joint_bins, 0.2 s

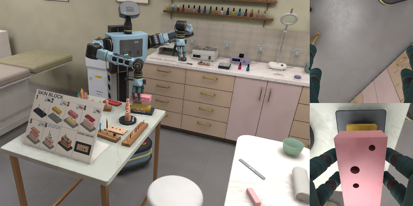R joints 97 34 -106 90 96 -78 -82, 508 -134 110, 0 1 -100, -74 67 1, 50, tips 19 -33 131, 19 33 131, -19 33 131, -19 -33 131. L joints 124 56 -98 106 -66 104 -143, 424 237 329, 0 0 -100, -97 26 0, 112, tips 19 66 131, 19 -66 131, -19 -66 131, -19 66 131. Torso joints 683. Base. Camera 1982 -887 809, -78 47 -41, 50 87 4

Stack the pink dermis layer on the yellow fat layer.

125 127 127 128 126 131 129 80 128 128 128 128 128 128 128 128 128 128 128 128 128 128 128 128 128 128 128 255 128 128 128 128 128 128 128 128 128 128 128 128 128 128 128 128
